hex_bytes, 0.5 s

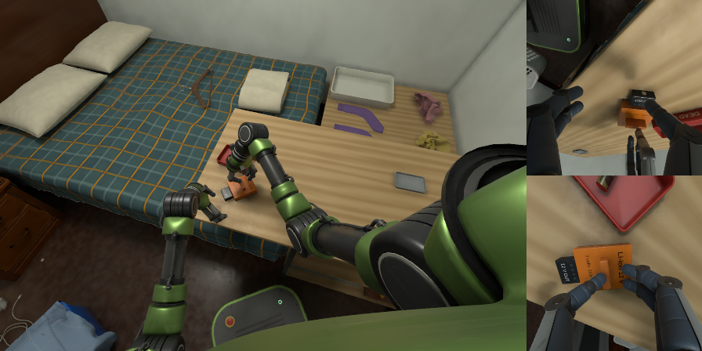R -76 794 479, 8 100 4, 89 -9 45, 22, tips 0 -20 145, 12 19 146, -12 19 146. L -169 791 361, 36 92 14, -43 3 90, 86, tips 0 52 145, 12 -51 147, -12 -51 146. Base. Camera 1646, 0 85 53, 100 0 0

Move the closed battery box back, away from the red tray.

984DFD7648A1813833D468008008008008008008008008007B7882832800800800515800800800800800800800800800800800800
